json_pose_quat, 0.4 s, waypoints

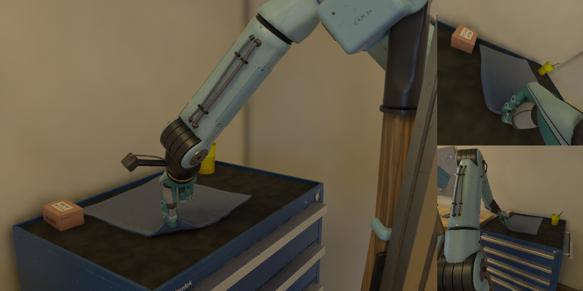R 506 497 40, 4 0 -100, 99 14 4, 0, tips 15 36 126, 24 49 125, 6 49 125, -10 41 60, -21 41 54. Camera -412 508 449, 96 -12 -26, -13 -99 -1
{"arm": {"position": [0.506, 0.497, 0.040], "rotation": [0.013, 0.657, 0.753, 0.013], "gripper": 0.000, "thumb": [0.015, 0.036, 0.126], "index": [0.024, 0.049, 0.125], "middle": [0.006, 0.049, 0.125], "ring": [-0.010, 0.041, 0.060], "little": [-0.021, 0.041, 0.054]}}

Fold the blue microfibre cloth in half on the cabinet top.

{"arm": {"position": [0.549, 0.533, 0.108], "rotation": [0.009, 0.553, 0.833, 0.011], "thumb": [0.020, 0.076, 0.106], "index": [0.018, 0.032, 0.117], "middle": [0.004, 0.035, 0.115], "ring": [-0.010, 0.042, 0.057], "little": [-0.021, 0.042, 0.051]}}
